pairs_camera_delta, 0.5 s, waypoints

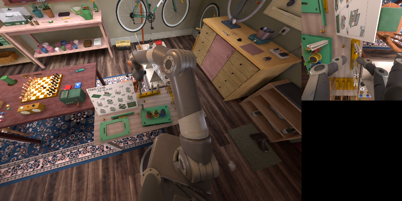R -101 -148 927, -1 51 86, -23 -84 50, 28, tips 0 -27 175, 30 125 157, 0 24 178, -30 124 157. Base. Head 16 58. Camera 946, 0 -52 -85

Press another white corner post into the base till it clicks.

position x=-8 y=-14 z=+30 rotation rx=+0.4 ry=-0.4 rz=-0.9 grip=-1 thumb thumb_x=+0 thumb_y=+0 thumb_z=+0 index index_x=+0 index_y=+0 index_z=+0 middle middle_x=+0 middle_y=+0 middle_z=+0 ring ring_x=+0 ring_y=-1 ring_z=+0 | base forward=+0 left=+0 turn_left=+0.0 | head pan=-0.1 tilt=+0.0
